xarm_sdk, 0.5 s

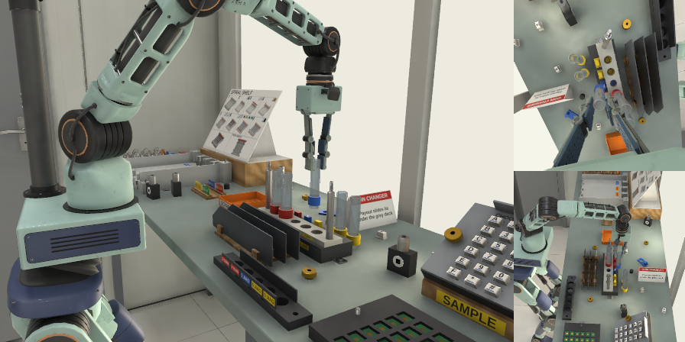R 524 -63 195, -1 1 -100, -100 -8 1, 24. Base. Camera -27 -887 383, 42 88 -21, 90 -43 0
arm.set_servo_cartesian([523.9, -63.4, 195.3, 179.5, 0.5, -85.5])
arm.set_gripper_position(147)
base.move(0.0, 0.0, 0.0)

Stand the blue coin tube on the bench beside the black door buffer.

arm.set_servo_cartesian([581.8, -63.7, 143.8, 180.0, 0.2, -85.5])
arm.set_gripper_position(118)
base.move(-0.2, 0.0, 0.0)
